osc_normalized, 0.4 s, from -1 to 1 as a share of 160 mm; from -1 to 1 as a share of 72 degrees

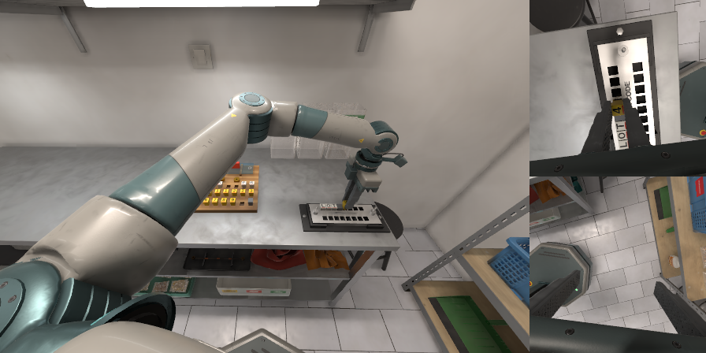R 338 -499 237, 0 0 -100, 0 -100 0, 128. L 634 -70 63, 0 0 -100, -92 -39 0, 20. Base. Head 24 41. Camera 132 31 550, 69 31 -66, 41 -91 0

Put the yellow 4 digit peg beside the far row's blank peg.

[0.000, 0.000, 0.000, 0.000, 0.000, 0.000, -1.00, 0.003, -0.001, -0.063, 0.000, 0.000, 0.000, 1.00, 0.000, 0.000, 0.000, 0.000, 0.000]
